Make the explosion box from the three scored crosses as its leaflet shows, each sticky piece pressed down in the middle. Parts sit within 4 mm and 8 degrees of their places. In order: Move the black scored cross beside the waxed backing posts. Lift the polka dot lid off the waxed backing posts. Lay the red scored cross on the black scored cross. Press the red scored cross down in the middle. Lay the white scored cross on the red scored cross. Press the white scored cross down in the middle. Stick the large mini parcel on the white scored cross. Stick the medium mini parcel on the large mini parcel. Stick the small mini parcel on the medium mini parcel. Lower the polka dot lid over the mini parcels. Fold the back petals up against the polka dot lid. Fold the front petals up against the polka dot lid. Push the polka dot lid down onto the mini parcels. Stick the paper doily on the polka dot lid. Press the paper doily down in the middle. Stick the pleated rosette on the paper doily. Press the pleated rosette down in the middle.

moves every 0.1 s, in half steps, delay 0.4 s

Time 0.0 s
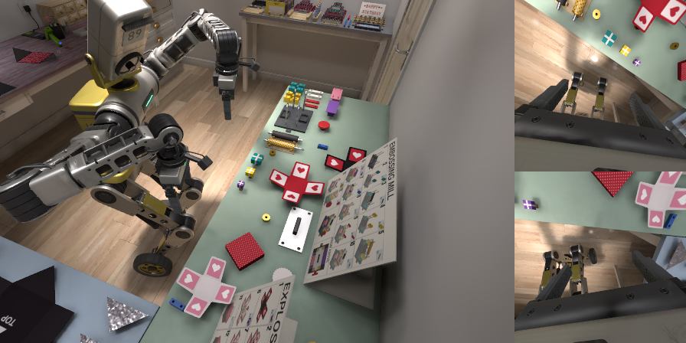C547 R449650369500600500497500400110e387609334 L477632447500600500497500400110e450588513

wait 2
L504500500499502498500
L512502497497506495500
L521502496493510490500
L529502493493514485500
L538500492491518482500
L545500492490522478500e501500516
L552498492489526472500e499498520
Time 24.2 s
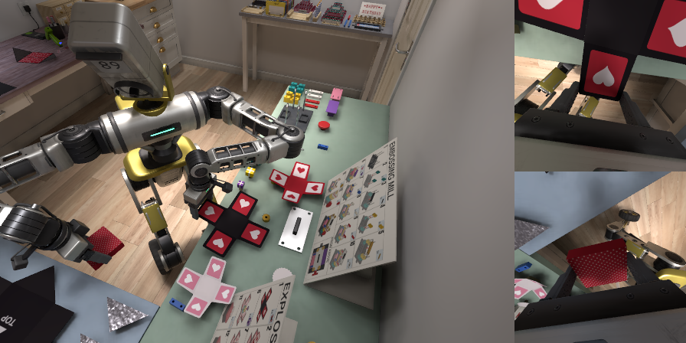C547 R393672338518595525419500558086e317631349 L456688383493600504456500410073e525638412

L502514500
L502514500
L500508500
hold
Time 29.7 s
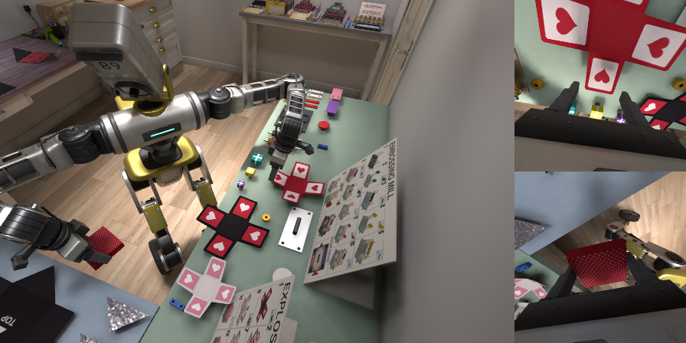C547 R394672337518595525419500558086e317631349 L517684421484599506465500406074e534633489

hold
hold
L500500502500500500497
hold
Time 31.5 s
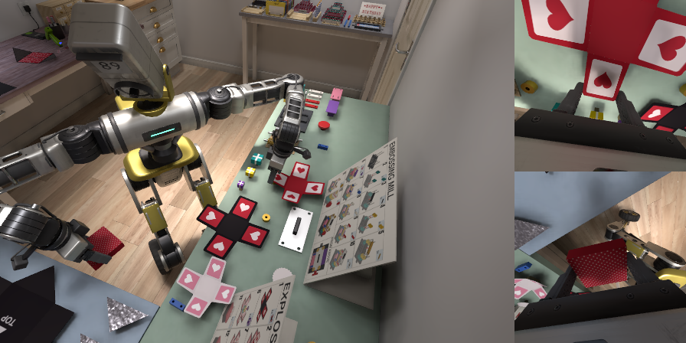C547 R393672337518595525419500558086e317631349 L516687421484599506466500406059e534634490

L500500500500500500497
L500498500498500494497
L500496500496500486497
L500486500492500480497
L500468502492502478497
L490450494494502484497
L472438480498502492500
L448446462500502498497
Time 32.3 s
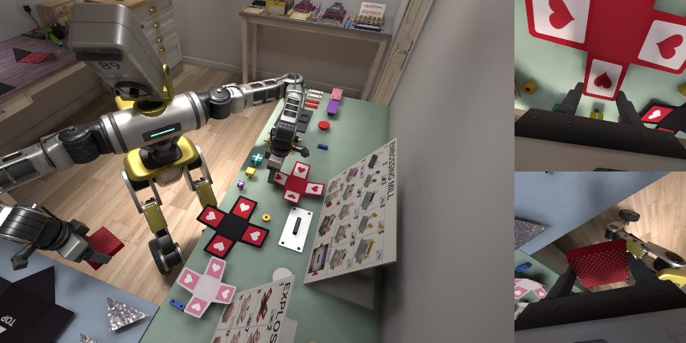C547 R393672337518595525419500558086e317631349 L516686421493600503466500406059e534633490

L428472448500504500497
L416494438500504502497e530500374
L412502436500504502497e518498364
L410502436500506500497e506496358
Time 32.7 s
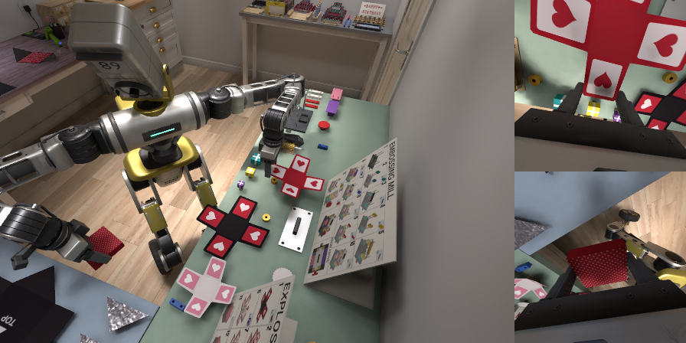C547 R393672338518595525419500558086e317631349 L510674417501600500465500406059e537633483

L410502436500506500497e490498356
L412504436500504500497e476494364
L412512436500504502497
L414520438498504502497
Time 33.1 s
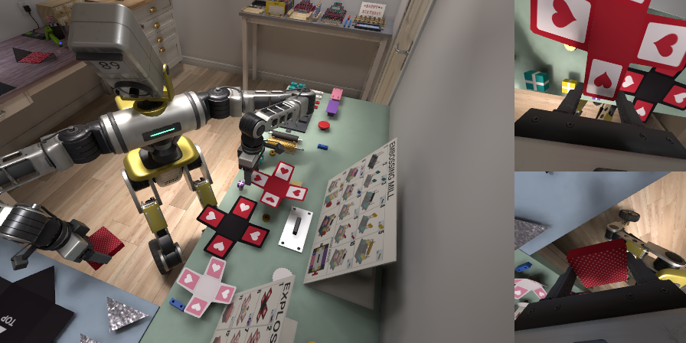C547 R394672338517595525419500558086e317631349 L492674404500600500461500408059e541633454

L416528440498504500497
L430530450500504500497
L450526464500504502497
L470518478498502502497
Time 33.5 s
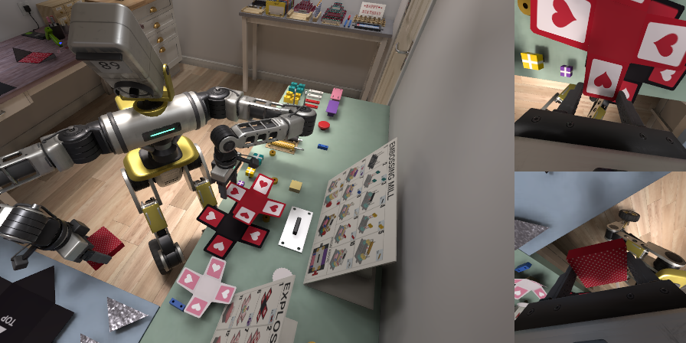C547 R393672337517595525419500558086e317631349 L473676390500600501459501409059e534633426

L484510488498502500497
L492504494500500500497
L496502496500500500497
L498500498500500500497
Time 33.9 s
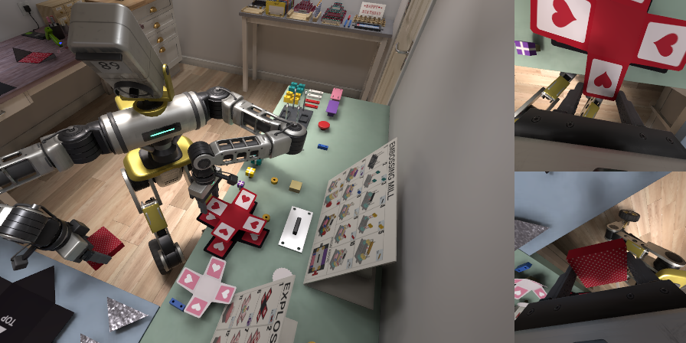C547 R394672337518595525419500558086e317631349 L461681382500600500457501410059e526636413

L500500500498500500497
L502500500498500500497
L502500500500500500497
L500500500500500500497
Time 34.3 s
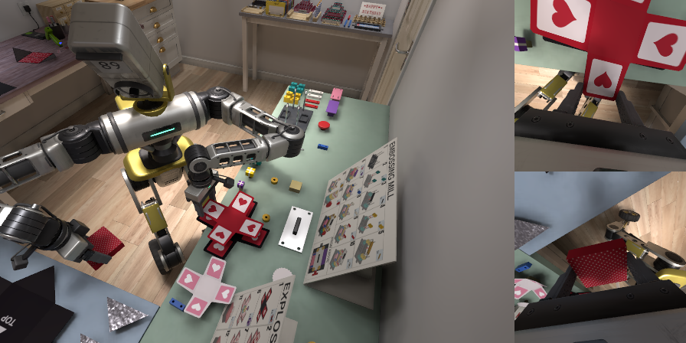C547 R393672337518595525419500558086e317631349 L460682381500600500456501410059e525636411

hold
hold
L500522500500500500497
L498540500
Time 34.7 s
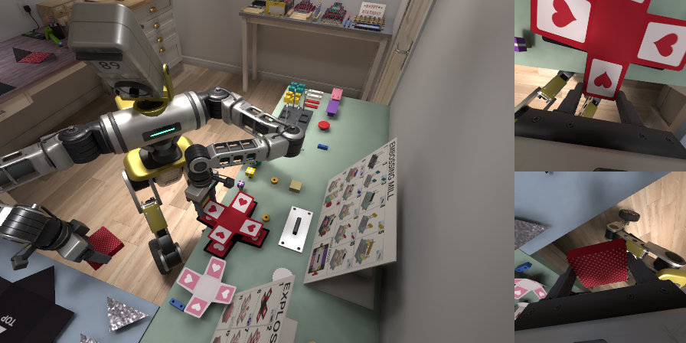C547 R393672337518595525419500558086e317631349 L460682381500600500457500410059e525636411

L498542502500498500497
L500532502500498500497
L502522500502500502497
L500514498502500506497
L500508500506500512500
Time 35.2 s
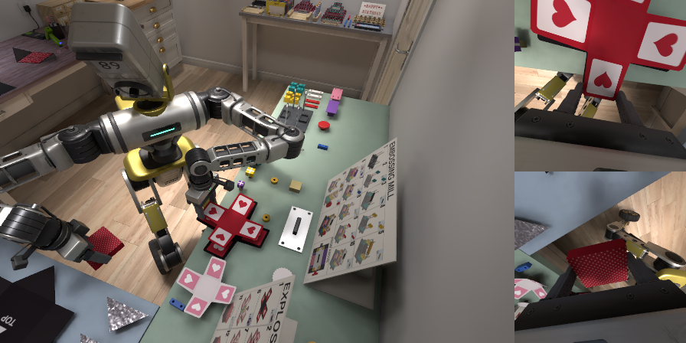C547 R394672337518595525419500558086e317631349 L460688381500600500457500410059e525639412

L502502500508500518500
L502500500508500518500
L500500500506500516500
L500498498504500510500
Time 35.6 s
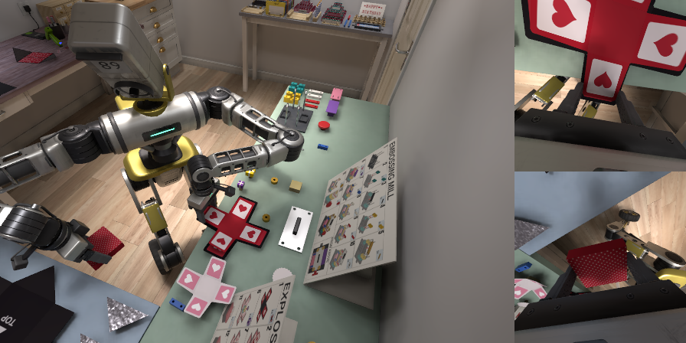C547 R393672337518595525419500558086e317631349 L460692381497600501457500410059e526642414

hold
L500500500
hold
L500500500500500500497
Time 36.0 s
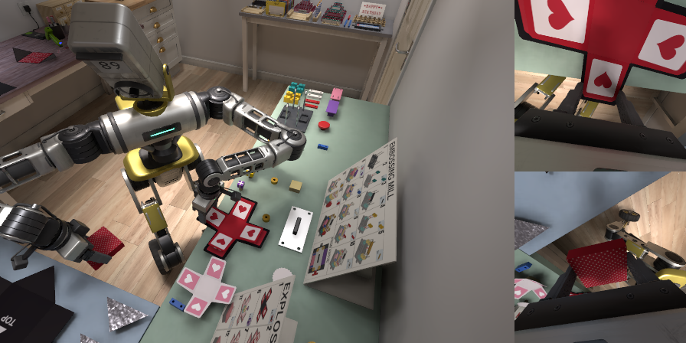C547 R393672337518595525419500558086e317631349 L460692381485599507457500410059e528645417

L500500500500500500497
L500500500500500500516
hold
hold
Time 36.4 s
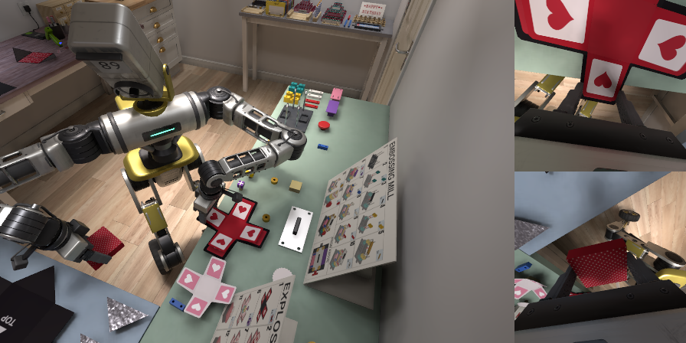C547 R393672337518595525419500558086e317631349 L460692381484599507457500410059e528645418

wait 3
L500492500
L502478498502498498500
L504462498
L504452498
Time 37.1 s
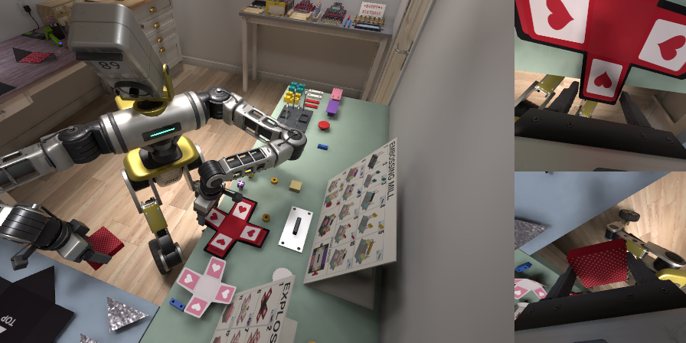C547 R393672337518595525419500558086e317631349 L460692381484599507457500410075e528645418

L502452500
L500460500
L500472498
L502484498
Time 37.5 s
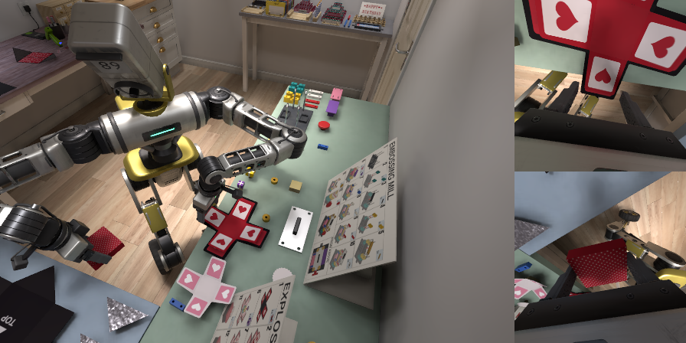C547 R393672337518595525419500558086e317631349 L461685380485599508458501409075e528641417

L500494500
L500498500
hold
hold
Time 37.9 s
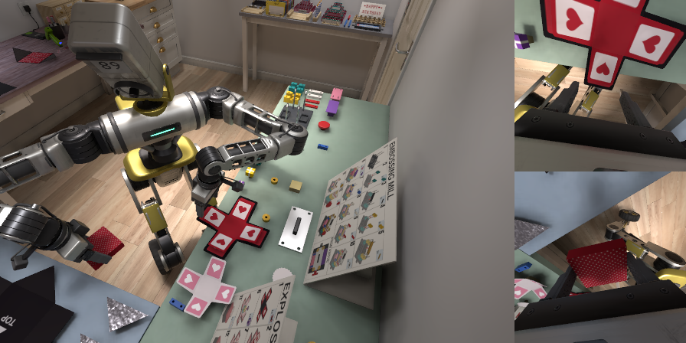C547 R393672337518595525419500558086e317631349 L461678380485599508458501409075e528637416

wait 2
L522510490496500496460
L544520480494500490460
L560526472494500486460
L564528468494500486460
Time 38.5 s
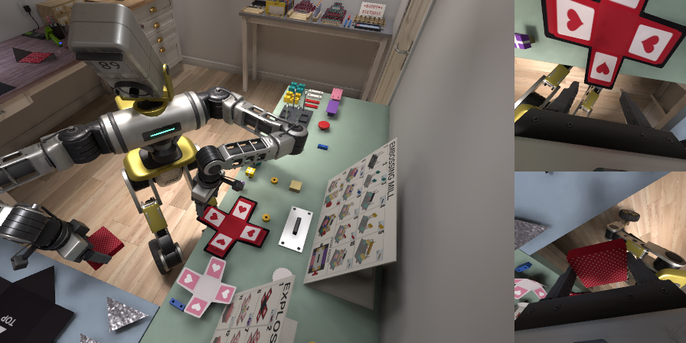C547 R393672337518595525419500558086e317631349 L461678380485599508458501409075e528637416

L562530470492500486465
L554532474492500486500
L536536484
L518536492
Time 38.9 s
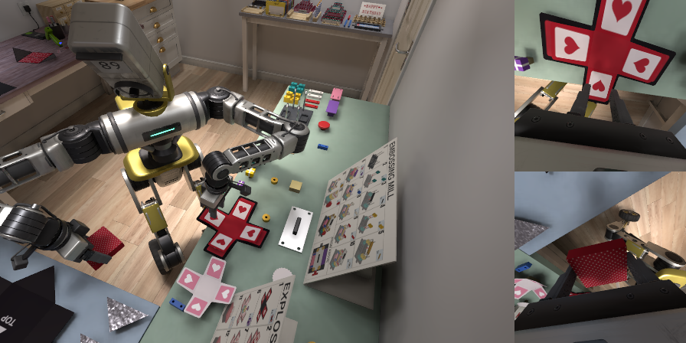C547 R393672337518595525419500558086e317631349 L472683375494600503458501409024e530638419

L506532498
L500526498
L500520500
L500516500
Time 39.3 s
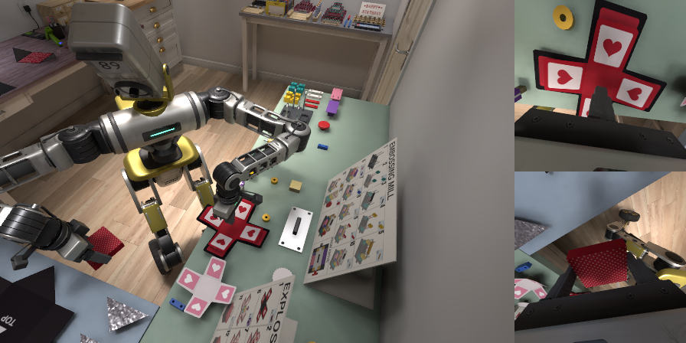C547 R393672337518595525419500558086e317631349 L481690371500600500458500409000e531641422

L500510500
hold
L498506500500500500500
hold
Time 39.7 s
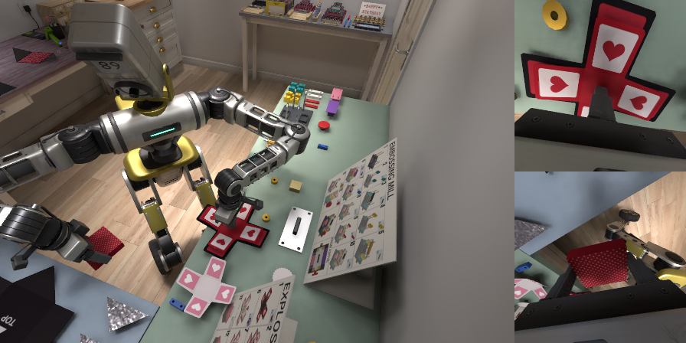C547 R393672338518595525419500558086e317631349 L481695371500600500458500409000e531643422

hold
L498488500
L498470500e502480498
L500450500e502470498
L500444500e504468500
L500450500
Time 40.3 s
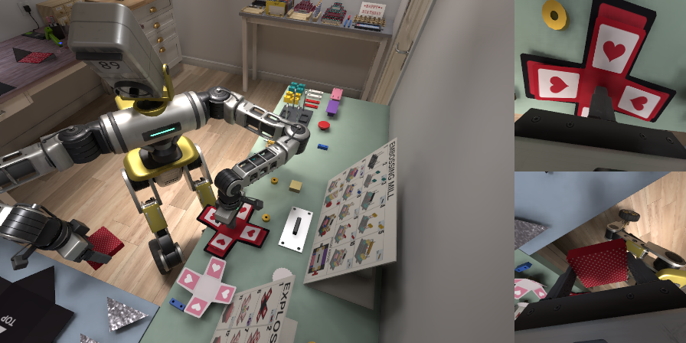C547 R393672338518595525419500558086e317631349 L481694371500600500458500409000e531642422

L500462500
L500480500
L500494500
hold
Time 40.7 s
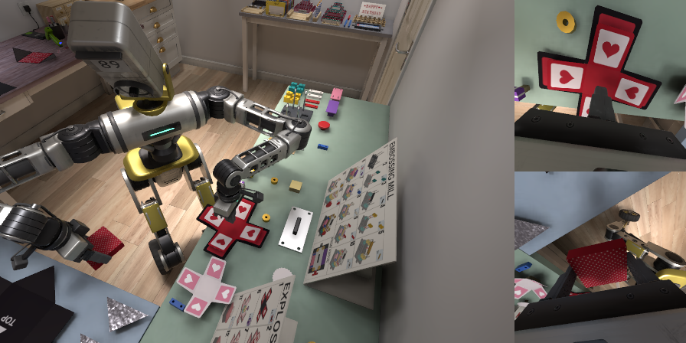C547 R393672338518595525419500558086e317631349 L481683371500600500458500409000e532636422

hold
L490486482502500502540
L478472460502498506540
L468466440504498510540
L462468428506496514532
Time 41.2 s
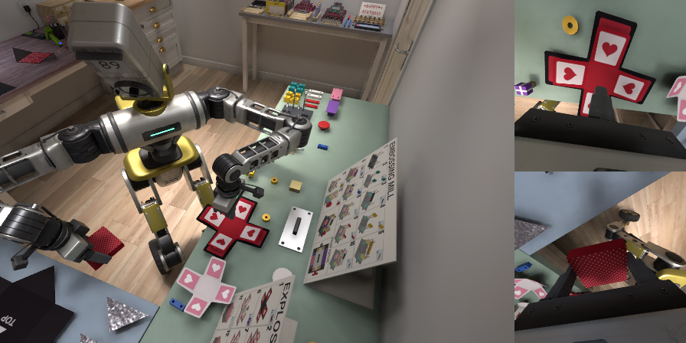C547 R393672337518595525419500558086e317631349 L481681371500600500458500409000e532635421

L456476420506496516500
L454486416506496514500
L454490414506496514500
L452490414504496516500
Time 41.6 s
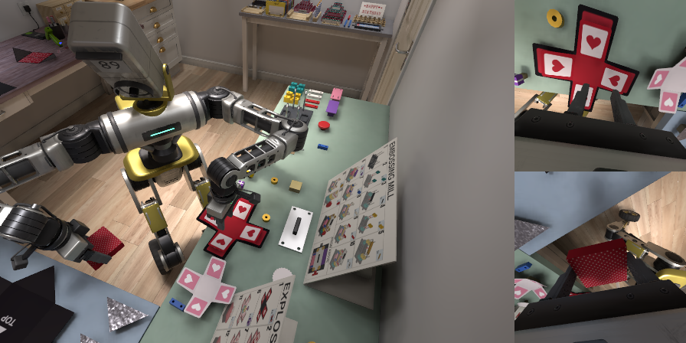C547 R393672338518595525419500558086e317631349 L474674359493600503460500409062e525633411

L452492414504496516500
L454496416504496514500
L454512428504496512500
L458530444502496510500
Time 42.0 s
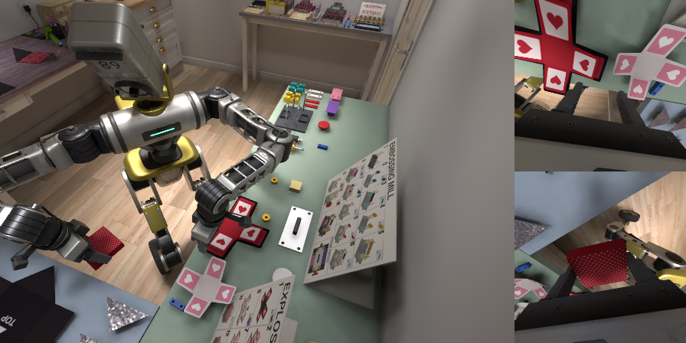C547 R393672337518595525419500558086e317631349 L464671341481598508462500407062e511632398

L470538468500498506500
L484536490
L492526500
L496516500500500500500
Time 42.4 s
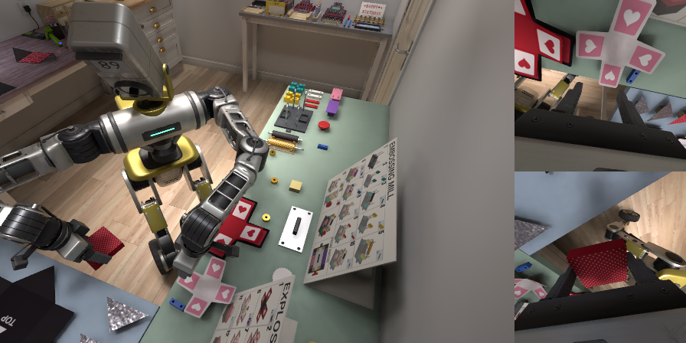C547 R393672337518595525419500558086e317631349 L454674326472595511465500406062e492632388

hold
L500502500
hold
hold
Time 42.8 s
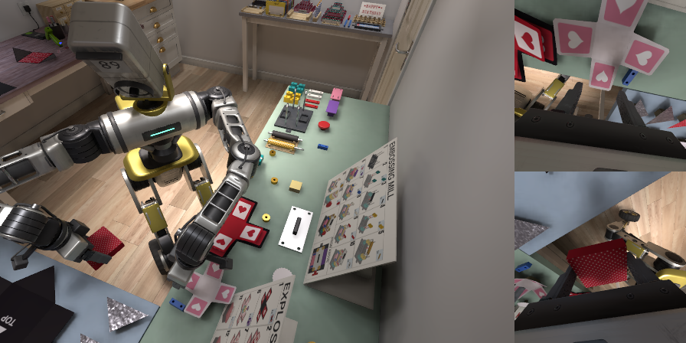C547 R394672338518595525419500558086e317631349 L452679325471595511465500406062e490634387

hold
L496514502
L490528504
L488534506
L490530506
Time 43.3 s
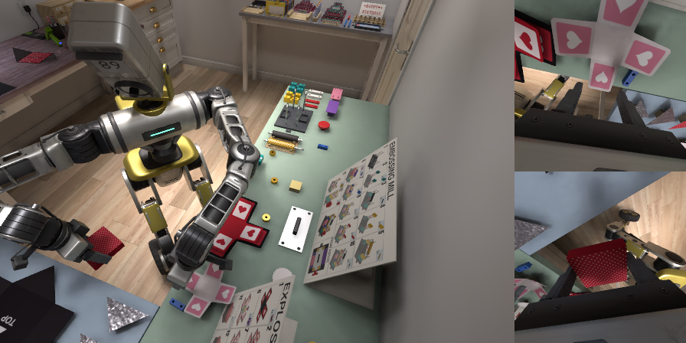C547 R393672337518595525419500558086e317631349 L452680325471595511465500406062e490635387

L494518502500498502500
hold
hold
hold
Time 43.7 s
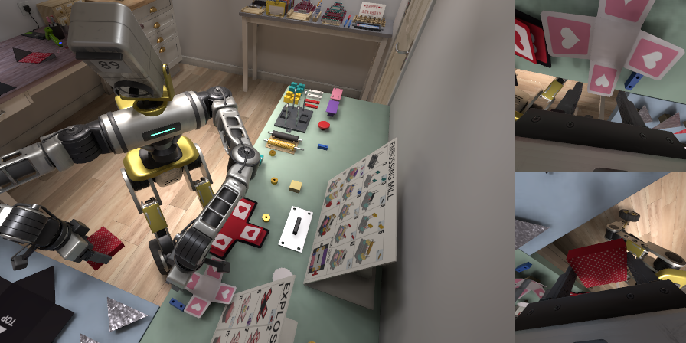C547 R393672337518595525419500558086e317631349 L450686326471595511465500406062e491638388

L500498500500500500497
L500498500500500500497
L500500500500500500497
hold
L500500500500500500497
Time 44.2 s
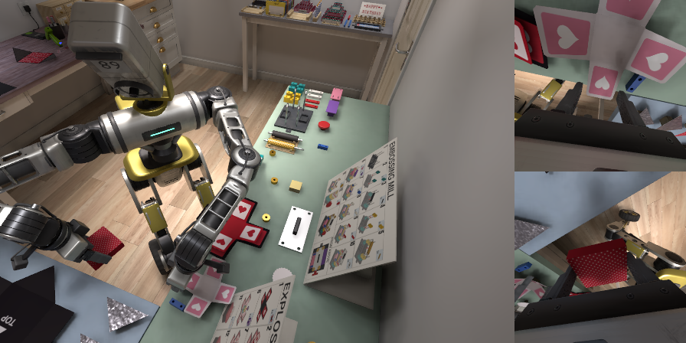C547 R393672337518595525419500558086e317631349 L450687326470595511466500406060e491639388

hold
L500500500500500500497
hold
L500500500500500500497
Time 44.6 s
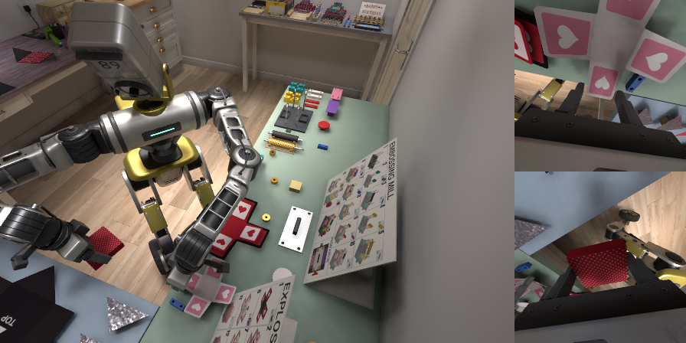C547 R393672337518595525419500558086e317631349 L450686326470595511466500406054e491639388

hold
L500500500500500500497
hold
L500500500500500500497
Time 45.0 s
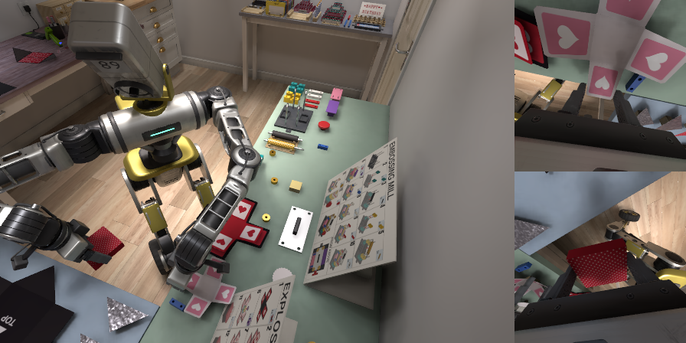C547 R393672338518595525419500558086e317631349 L450686326470595511466500406047e491639388

L500500500500500500497
L500500500500500500497
L500500500500500500497
L500500500500500500497
L498500502498500494497
L496500504496500486497
L492500506492500476497
L490500508488502470497
L488486518490502472497
L490468532494500480497
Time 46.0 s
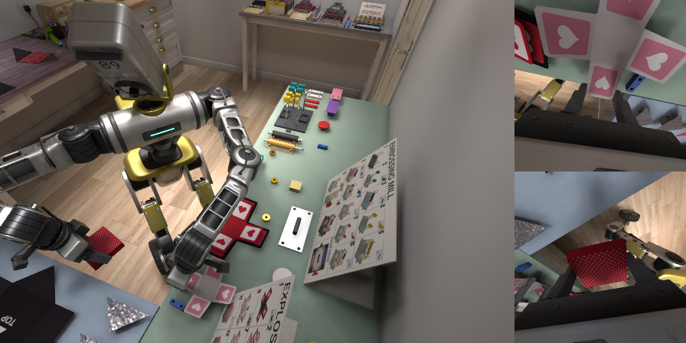C547 R394672337518595525419500558086e317631349 L449686326473596510466500406047e491638388

L500458550496502488497
L510460570498504496500
L522470588502504500500
L532484598502506502500
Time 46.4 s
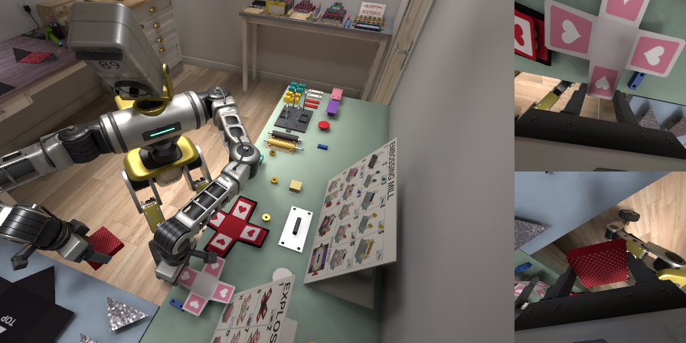C547 R393672337518595525419500558086e317631349 L447683330494600503465500406047e492633388

L538494602502506502500
L540502604502506500500
L540510602502506500500
L540518598504506500500
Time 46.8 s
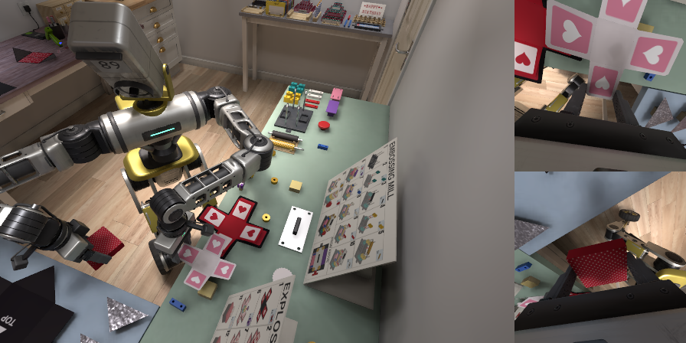C547 R393672337518595525419500558086e317631349 L450677345496600501463500407047e507631395

L536520584504504500497
L526518562502502500497
L516512538502502500497
L510506520502502500497
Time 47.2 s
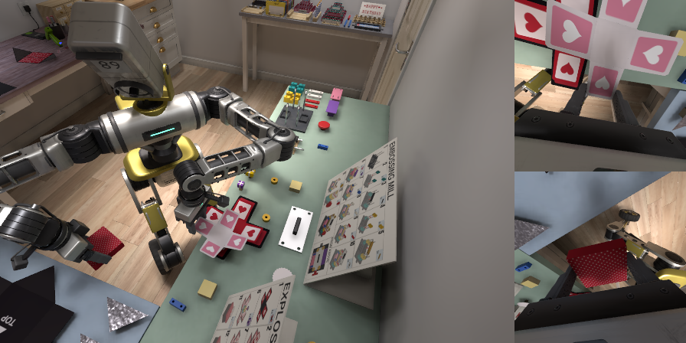C547 R393672337518595525419500558086e317631349 L458678366496600501458499409047e522633408

L504502510502502500497
L502502506502500500497
L500502502500500500497
L500500500500500500497
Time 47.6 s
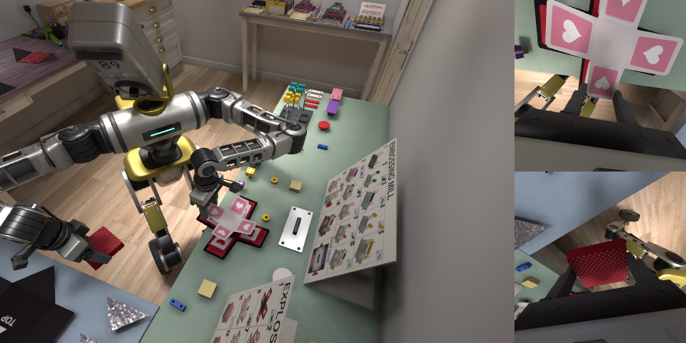C547 R393672338518595525419500558086e317631349 L463681378496600502457500410047e527635414

L500500500500500500497
L500500500500500500497
L500500500500500500497
L500500500500500500497
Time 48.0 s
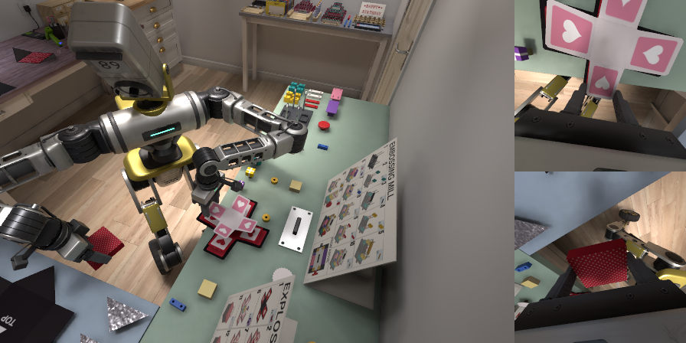C547 R393672338518595525419500558086e317631349 L464682379496600502456500410047e527635415

L500500500500500500497
L500512500500500500497
L498536500500500502497
L498546500500500502497
L500540500500500500497
L500526500500498504497
L500514500502498510497
L502506500508500516500
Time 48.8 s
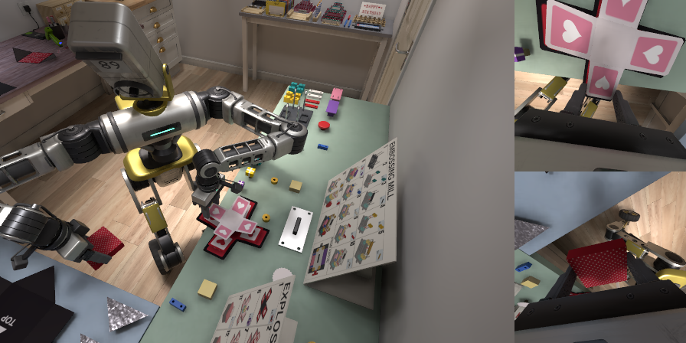C547 R393672337518595525419500558086e317631349 L463686379495600503456500410047e528638415

L502502498512500524500
L502498498512500528500
L502498500512500524500
L500498500508500514500
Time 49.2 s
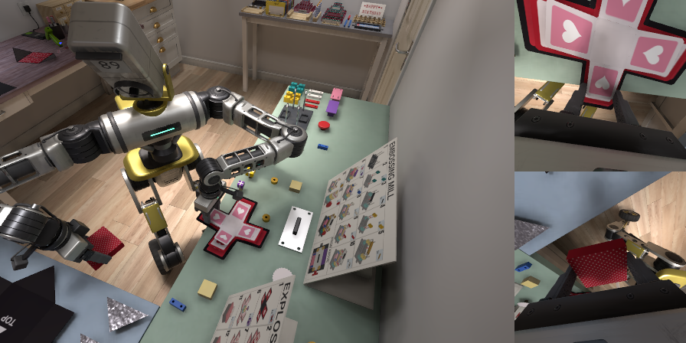C547 R394672338518595525419500558086e317631349 L464691379490599504457500410047e529642418

hold
L500500500500500502500
L500500500500500500497
L500500500500500500500
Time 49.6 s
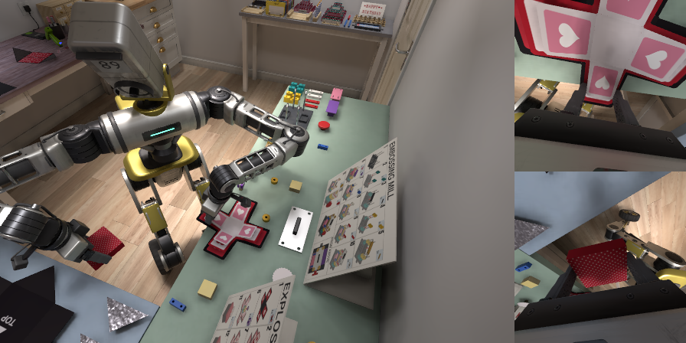C547 R394672338518595525419500558086e317631349 L464691379473595513457500410047e531645422

hold
L500500500500500500497
L500500500500500500497
L500500500500500500497
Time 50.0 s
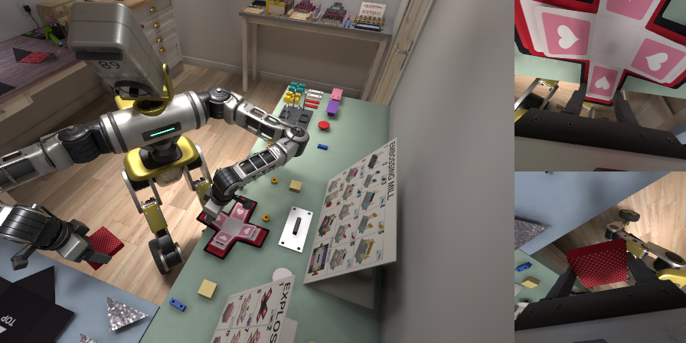C547 R393672338518595525419500558086e317631349 L464691379472595513457500410047e531645422

L500500500500500500497
hold
L500500500500500500516
hold
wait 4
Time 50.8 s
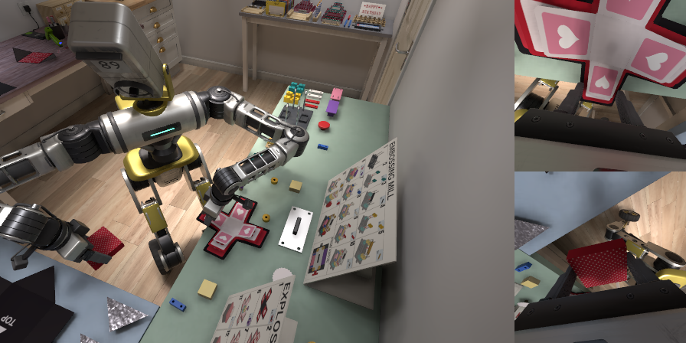C547 R393672337518595525419500558086e317631349 L464691379472595513457500410063e531645422

L502492500
L506478498
L508464496
L508454496
L506454498
L502460500
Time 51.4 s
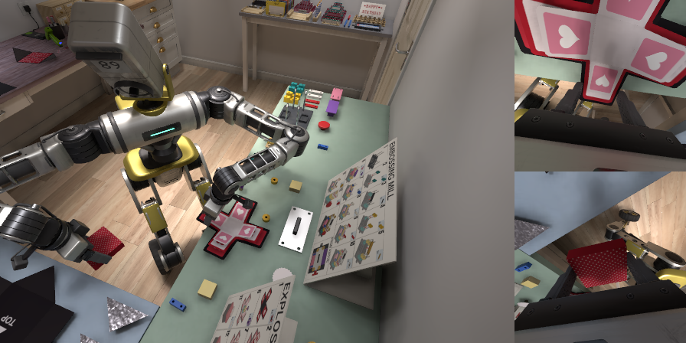C547 R393672337518595525419500558086e317631349 L464689379472595513457500410063e531644422

L500472500
L500484498
L500494500
L500498500
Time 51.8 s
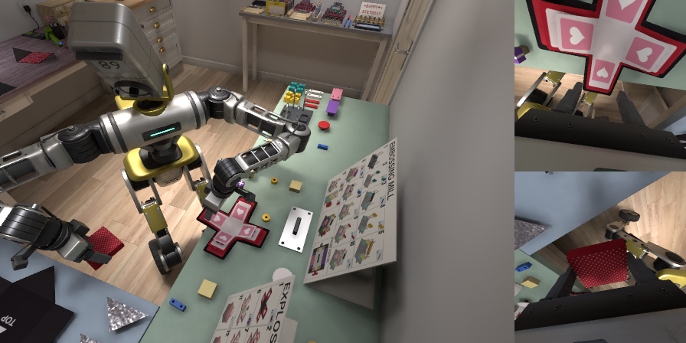C547 R393672338518595525419500558086e317631349 L466680378472595513457500410063e531640422

L500498500
hold
hold
hold
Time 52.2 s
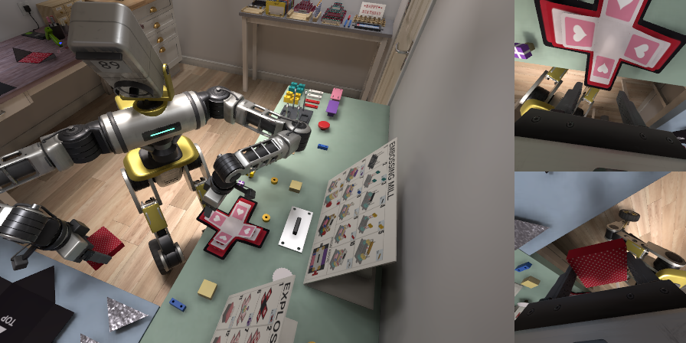C547 R393672338518595525419500558086e317631349 L466677378472595513457500410063e531639421

L514510494498500490460
L530520486492500482460
L544528478488500476460
L552530476486500472477
L548530476488500472500
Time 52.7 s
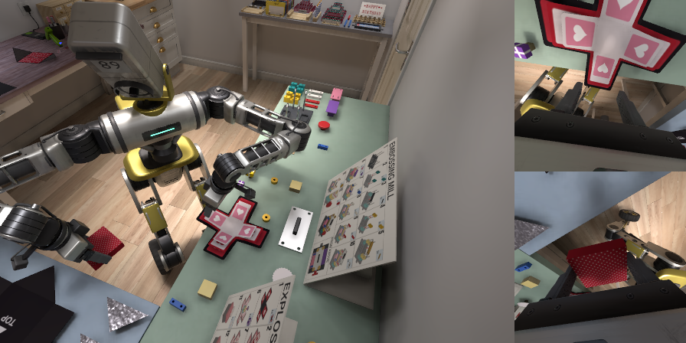C547 R393672338518595525419500558086e317631349 L466677378472595513457500410062e531638421

L540530480488502476500
L528534486492502484500
L516538494
L506534498
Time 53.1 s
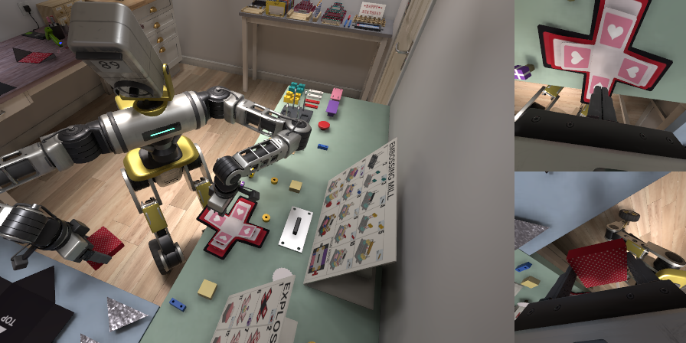C547 R394672337518595525419500558086e317631349 L476683373491599505457500410000e531637421

L502528500
L500522500
L500518500
L500510500
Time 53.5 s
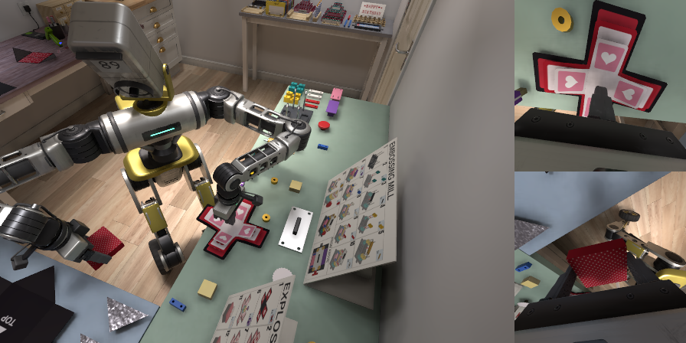C547 R394672337518595525419500558086e317631349 L481692371500600501456500410000e531640422

hold
hold
L500482500
L500454504e502470498
